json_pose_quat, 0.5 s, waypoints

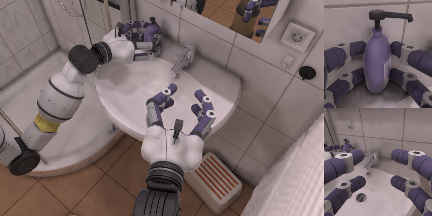R 700 232 232, 44 88 -18, 89 -46 -5, 50, tips 29 -38 235, 29 37 235, -29 38 235, -29 -39 235. L 713 708 50, 87 43 -24, 44 -90 -2, 40, tips 30 33 234, 29 -32 234, -29 -34 234, -29 34 234. Camera 521 -192 888, 14 53 -84, 97 -24 1
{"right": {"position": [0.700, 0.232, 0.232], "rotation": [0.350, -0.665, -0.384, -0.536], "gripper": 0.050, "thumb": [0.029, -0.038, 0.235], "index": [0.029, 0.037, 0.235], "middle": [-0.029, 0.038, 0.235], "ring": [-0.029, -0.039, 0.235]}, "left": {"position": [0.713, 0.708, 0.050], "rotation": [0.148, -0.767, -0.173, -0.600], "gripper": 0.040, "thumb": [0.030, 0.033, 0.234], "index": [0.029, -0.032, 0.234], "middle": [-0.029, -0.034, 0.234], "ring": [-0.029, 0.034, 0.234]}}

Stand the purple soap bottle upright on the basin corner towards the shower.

{"right": {"position": [0.701, 0.232, 0.231], "thumb": [0.029, -0.037, 0.234], "index": [0.029, 0.038, 0.235], "middle": [-0.029, 0.039, 0.234]}, "left": {"position": [0.713, 0.708, 0.046], "rotation": [0.142, -0.766, -0.171, -0.603], "gripper": 0.050, "thumb": [0.030, 0.039, 0.235], "index": [0.029, -0.038, 0.234], "middle": [-0.029, -0.040, 0.234], "ring": [-0.029, 0.040, 0.235]}}
